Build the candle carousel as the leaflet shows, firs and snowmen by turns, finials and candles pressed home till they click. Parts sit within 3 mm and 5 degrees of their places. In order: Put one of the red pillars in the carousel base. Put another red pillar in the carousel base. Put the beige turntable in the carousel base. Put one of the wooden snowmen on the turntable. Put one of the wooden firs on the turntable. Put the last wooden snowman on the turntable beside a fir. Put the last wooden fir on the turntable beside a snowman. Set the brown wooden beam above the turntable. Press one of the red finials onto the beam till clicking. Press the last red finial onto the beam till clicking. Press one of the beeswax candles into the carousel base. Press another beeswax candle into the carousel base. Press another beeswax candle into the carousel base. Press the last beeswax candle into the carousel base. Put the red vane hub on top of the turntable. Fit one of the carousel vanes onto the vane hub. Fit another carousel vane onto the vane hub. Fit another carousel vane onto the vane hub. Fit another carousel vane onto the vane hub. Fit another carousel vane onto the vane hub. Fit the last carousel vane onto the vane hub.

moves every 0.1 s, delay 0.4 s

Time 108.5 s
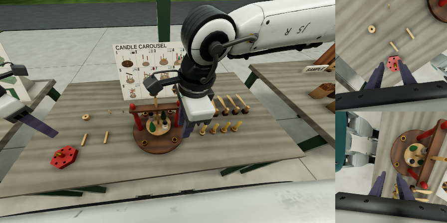C552 R515585297499600500481500598036e587510300 L392593299500600500591500459045e363529230 E494552

R529520527500494499500
R519517519
R509511510501498499500
hold
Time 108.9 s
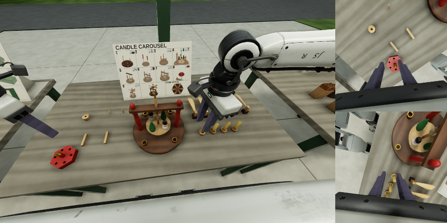C552 R534595309499600499468501595036e606520292 L392593299500600500591500459045e363529230 E494552

R500501501
R500500500
hold
R499507499
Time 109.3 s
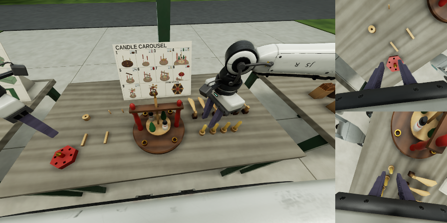C552 R542601316500600499463501593036e611524289 L392593299500600500591500459045e363529230 E494552

R498517499501501501500
R499525499
R500529500
R499525500500500500500
R500517500500500500464
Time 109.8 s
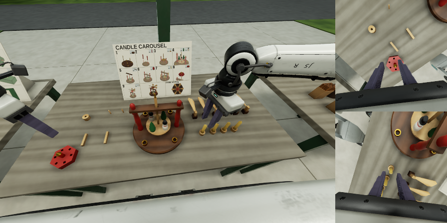C552 R541603316500600499463501593036e611525290 L392593299500600500591500459045e363529230 E494552

R500509500
R500504500
hold
hold
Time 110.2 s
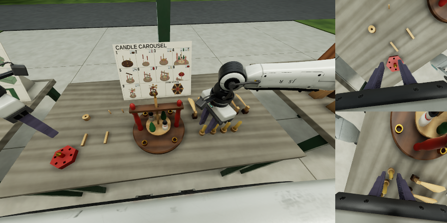C552 R541614315499600500464500593036e611530291 L392593299500600500591500459045e363529230 E494552

R500500500
hold
hold
hold
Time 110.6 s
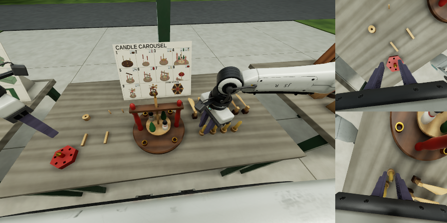C552 R541617315499600500464500593017e610531291 L392593299500600500591500459045e363529230 E494552

R500490500e500491499
R499479499
R494475497500499500500
R486476495500497500500
R472477490500494499500
R459479485500491499500
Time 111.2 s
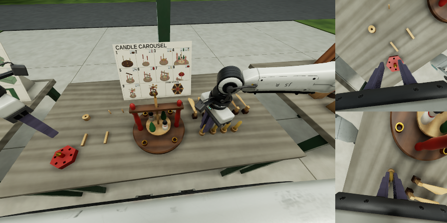C552 R541615315499600500464500593012e610530291 L392593299500600500591500459045e363529230 E494552

R451484482500489500500
R449491481499489501500e457490522
R454499483500491501500
R463505487500493500500
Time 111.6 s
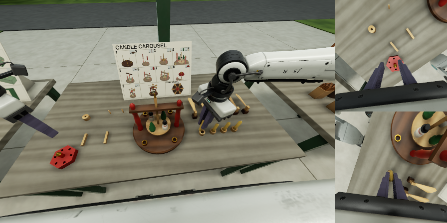C552 R534604313500600500460500591012e606525294 L392592299500600500591500459045e363529230 E494552

R478512492500495501500
R492515497500498501500
R499510499
hold
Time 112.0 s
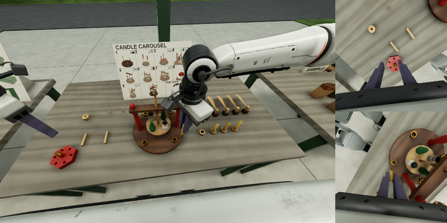C552 R513600305500600500446500584012e587520304 L392592299500600500591500459045e363529230 E494552

R500500500
hold
hold
R500502500
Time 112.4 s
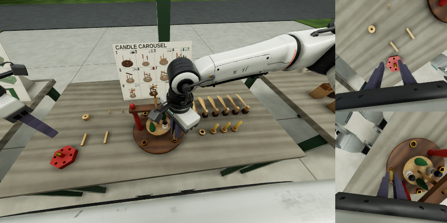C552 R507605303500600500442500581012e581523306 L392592299500600500591500459045e363529230 E494552

R500504500
R500505500
R500506500
R500506500
R500505501
R500505500
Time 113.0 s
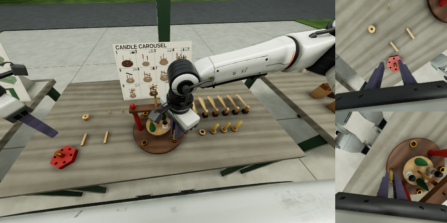C552 R507605303500600500442500581012e581523306 L392592299500600500591500459045e363529230 E494552

R500506500
R500506500
R500505500
R500505500
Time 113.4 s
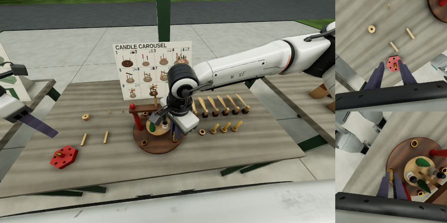C552 R507608303500600500442500581012e580525307 L392592299500600500591500460045e363529230 E494552

R500506500
R500509500
R500511500
R500513500
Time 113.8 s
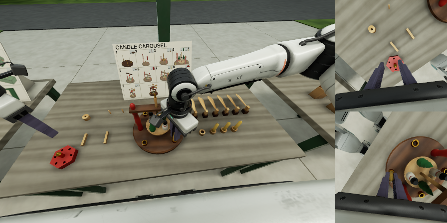C552 R507610303500600500442500581012e580526307 L392592299500600500591500459045e363529230 E494552

R500515500
R500501501
hold
hold
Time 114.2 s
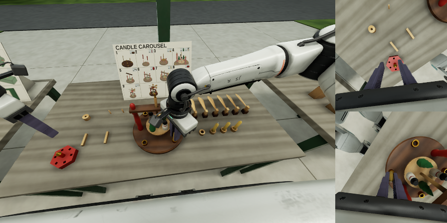C552 R507611303500600500442500581012e580527307 L392592299500600500591500459045e363529230 E494552

hold
hold
hold
R500500500500500500500
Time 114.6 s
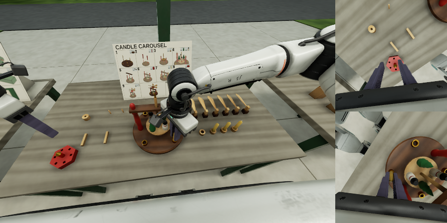C552 R507610303500600499442500581012e580526307 L392593299500600500591500459045e363529230 E494552

hold
hold
hold
R500500500500500500512
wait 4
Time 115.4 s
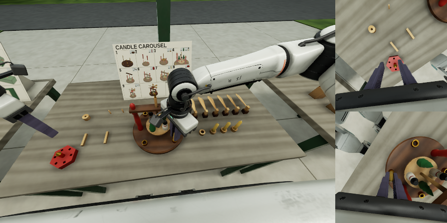C552 R507610303499600500442500581012e580527307 L392592299500600500591500459045e363529230 E494552

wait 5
R500496500
R500483500
R501471500
R502469500
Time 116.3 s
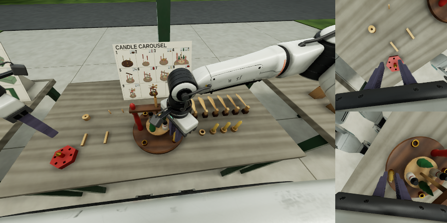C552 R507610303499600500442500581024e580527307 L392592299500600500591500459045e363529230 E494552

R506472502500502500512
R519479506500506500500
R533487510500510500500
R546493514500514500500
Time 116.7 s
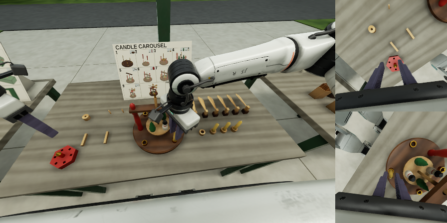C552 R507603303499600500442500581024e581523306 L392592299500600500591500459045e363529230 E494552

R554498516499516499500e547501474
R557502517499517499500
R555506516500517499500
R553511515500516499500
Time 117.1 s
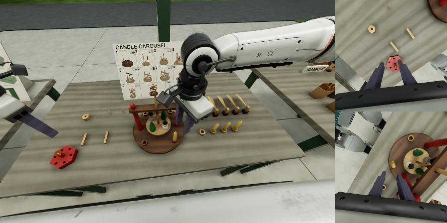C552 R515594306499600500449499586036e591519302 L392592299500600500591500459045e363529230 E494552

R546515514500514499500
R532517510500509499500
R519515506500505499500
R508508503
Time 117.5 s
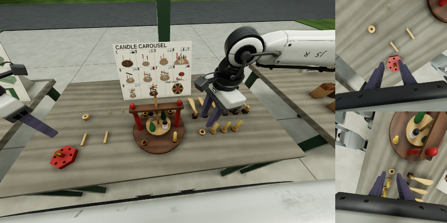C552 R540594313499600500473500596036e611522289 L392592299500600500591500460045e363529230 E494552

R501502501500501500500
hold
hold
hold
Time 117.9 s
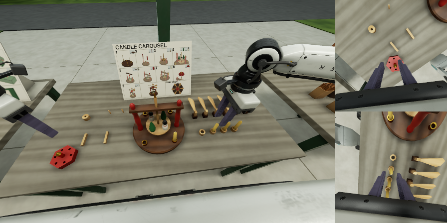C552 R555601317500600499488501599036e620527280 L392592299500600500591500460045e363529230 E494552

R499509499
R498520498
R499527499e500506502
R499528500e499506503
R499522500501500500500
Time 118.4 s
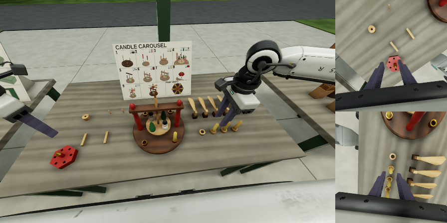C552 R555601317499600499489501599036e620527280 L392592299500600500591500459045e363529230 E494552

R500515500501500500464
R500508500
R500503500
hold
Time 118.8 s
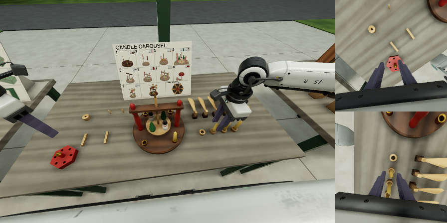C552 R555613317500600499489501599036e619531282 L392593299500600500591500459045e363529230 E494552

hold
hold
hold
hold
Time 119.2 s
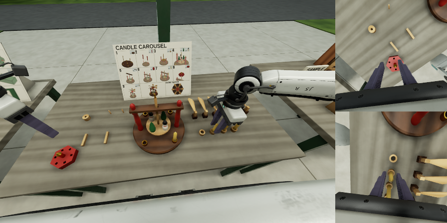C552 R555617317500600500489500599022e619533282 L392593299500600500591500459045e363529230 E494552

R500489500
R500478501
R497475506500503500500
R492476513499507500500
R483478524499513500500
R473481534500520500500e471487527
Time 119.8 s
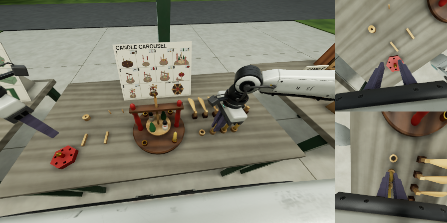C552 R555615317500600500489500599012e620532282 L392593299500600500591500460045e363529230 E494552

R464485538501525500500e461487532
R457488537501528499500
R452492531501530500500
R447495524501530500500
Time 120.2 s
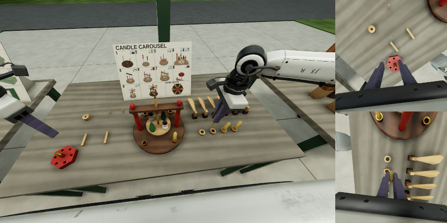C552 R551604323499600499500501600012e615528286 L392593299500600500591500460045e363529230 E494552

R445499516501529500500
R445503508501528500500
R452507502501523500500
R463510499501517500500
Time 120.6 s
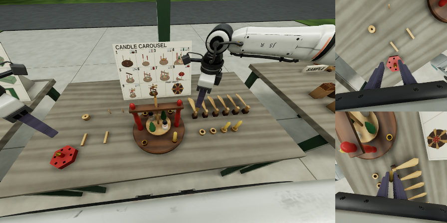C552 R532598339500600499542501591012e596523300 L392592299500600500591500459045e363529230 E494552

R478514499501510501500
R491515499500505501500
R498510499
hold
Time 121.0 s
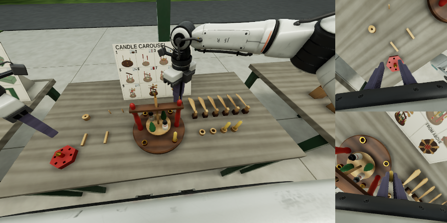C552 R509599343501600499575500567012e574523308 L392592299500600500591500459045e363529230 E494552

hold
hold
R500489500
R500480500501499500500e501486498
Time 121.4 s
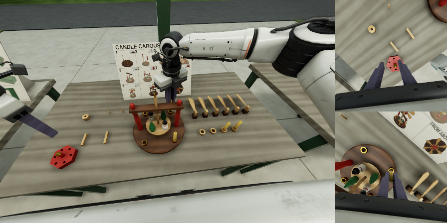C552 R503604342500600499581500558012e569526309 L392592299500600500591500459045e363529230 E494552

R501482500501495501500
R501490501501489501500
R502496502502481502500
R503498503503473504500
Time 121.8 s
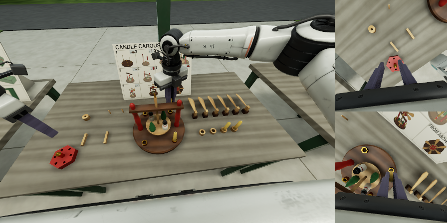C552 R503601343500600500581500559012e569525309 L392592299500600500591500460045e363529230 E494552

R503500502503469505500
R502501502502469505500
R502502502502468506500
R502502502501468506500
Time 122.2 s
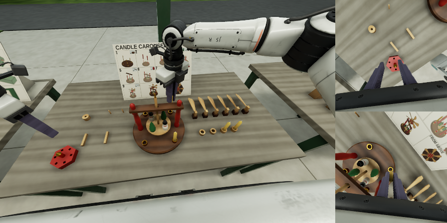C552 R503597343497600503566500576012e571522308 L392593299500600500591500459045e363529230 E494552

R503503501500468506500
R503503500500468505500
R503504500499470505500
R503505500499475504500
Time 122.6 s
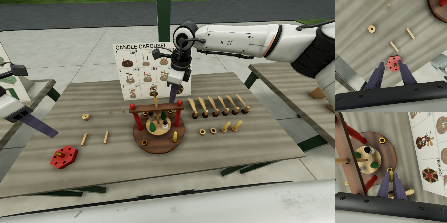C552 R504598344487599502522501598012e578526307 L392593299500600500591500459045e363529230 E494552

R502507500499484503500
R501510500500492501500
R500507500500496500500
R500502500500499500500
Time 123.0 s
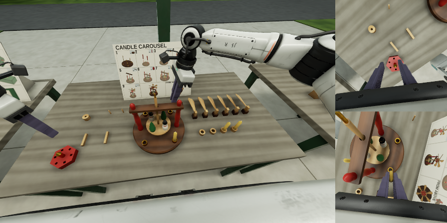C552 R506600344480598493476502597012e582531307 L392593299500600500591500460045e363529230 E494552

hold
hold
R500500500
R500502500501500499500
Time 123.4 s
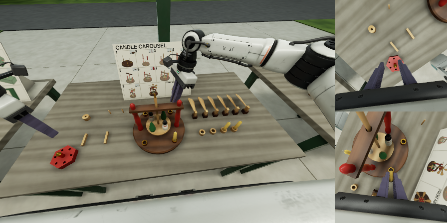C552 R506602344479597490464502593012e581534307 L392593299500600500591500460045e363529230 E494552

R500505499502500498500
R499506499502500499500
R499505500
R500505500
R501506500
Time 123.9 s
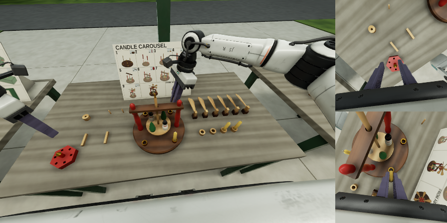C552 R506603344480598491464501593012e581534307 L392593299500600500591500459045e363529230 E494552

R500506500
R500505500
R500505500
R500506500
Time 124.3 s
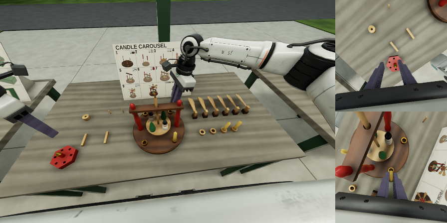C552 R506606344480598493464500593012e581534307 L392593299500600500591500459045e363529230 E494552

R500509500
R500511500
R500514500
R500516500
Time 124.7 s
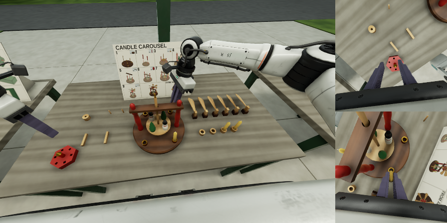C552 R506607344480598493464500593012e581535307 L392593299500600500591500459045e363529230 E494552

R500518500
R500501501
hold
hold
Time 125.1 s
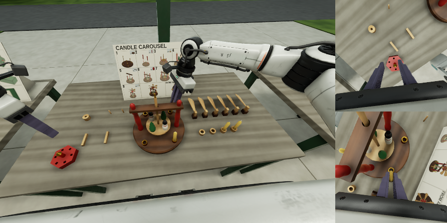C552 R506607345480598493464500593012e581536308 L392593299500600500591500459045e363529231 E494552

hold
hold
hold
R499501499499500500512
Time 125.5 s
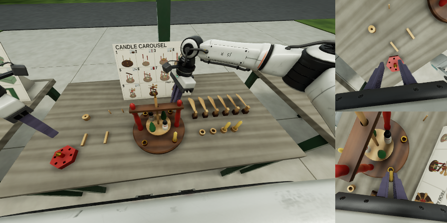C552 R506607344480598493464500593012e581535307 L392593299500600500591500460045e363529230 E494552

hold
hold
hold
hold
hold
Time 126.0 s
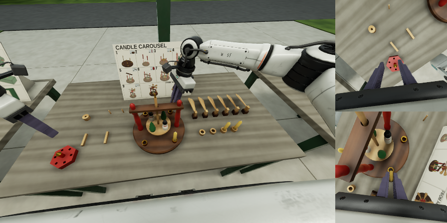C552 R506607345481598493464500593012e581535307 L392593299500600500591500460045e363529230 E494552

R500494500
R500481500
R499474499501500498500
R497480498503500494500
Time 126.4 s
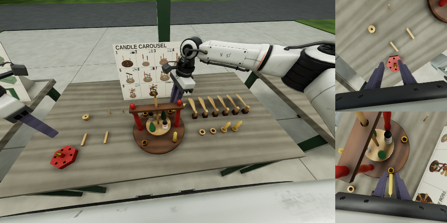C552 R506607344481598492464500593024e581536307 L392593299500600500591500459045e363529230 E494552

R494490497504500490500
R493498497505500487500
R493501497504500488500
R497502499502500493500
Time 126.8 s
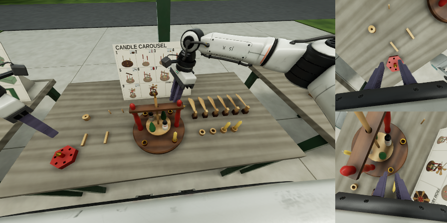C552 R505601344481598493464500593024e581532307 L392593299500600500591500459045e363529230 E494552

R499501500
hold
R500500500500500501475
hold
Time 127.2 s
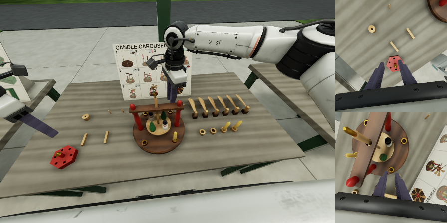C552 R503598343498600499464500593024e571527309 L392593299500600500591500459045e363529230 E494552

hold
hold
hold
hold
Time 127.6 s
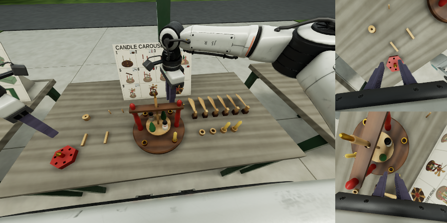C552 R502598343500600500464500593024e570527309 L392593299500600500591500459045e363529230 E494552

R500501500
R500504500
R500506500
R500506500
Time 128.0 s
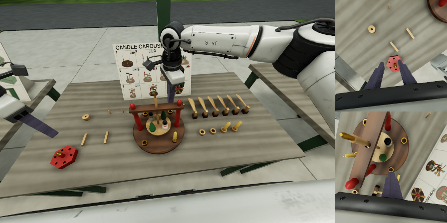C552 R502598343499600500464500593000e570527309 L392593299500600500591500459045e363529230 E494552

R500506500
R500506500
R500506500
R500507500
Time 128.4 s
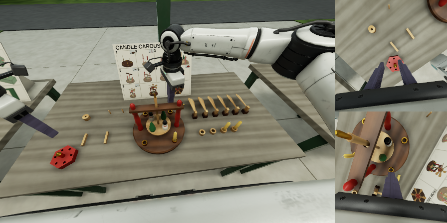C552 R502600343500600500464500593000e570528309 L392593299500600500591500460045e363529230 E494552

R500507500
R500506500
R500504500
R500502500
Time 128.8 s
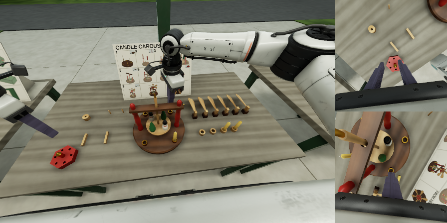C552 R502603343500600500464500593000e570529309 L392593299500600500591500460045e363529230 E494552

hold
hold
R500502500
R500503500500500499500
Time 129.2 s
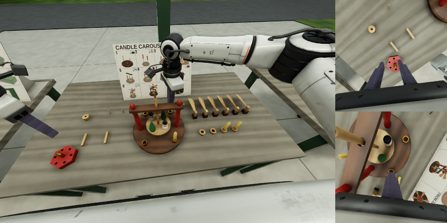C552 R502605343500600500464500593000e570530309 L392593299500600500591500459045e363529230 E494552

hold
R500501500
hold
hold
R500487500
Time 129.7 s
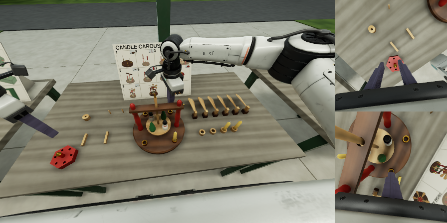C552 R503606343500600500464500593000e569531310 L392593299500600500591500459045e363529230 E494552

R500475500
R501478503
R503491507500500500528
R505509514500501500500
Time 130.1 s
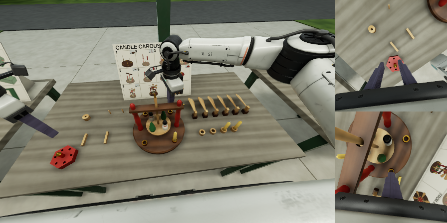C552 R503606342501600500464501593000e569531309 L392593299500600500591500459045e363529230 E494552

R508526520500502500500
R510537523500502500500
R509540524501502500500
R507535518
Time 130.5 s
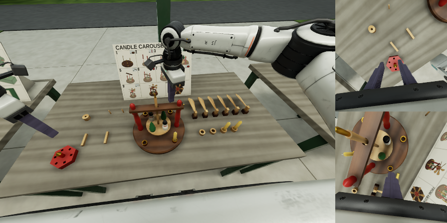C552 R503599345500600500464500593000e569527309 L392593299500600500591500459045e363529230 E494552

R505525511501501500500
R502513505
hold
hold
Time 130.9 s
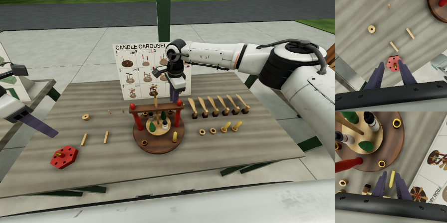C552 R507615355500600500467500595028e567535310 L392593299500600500591500459045e363529230 E494552

hold
R499508500500501501500
R498515500499503501500
R499514500
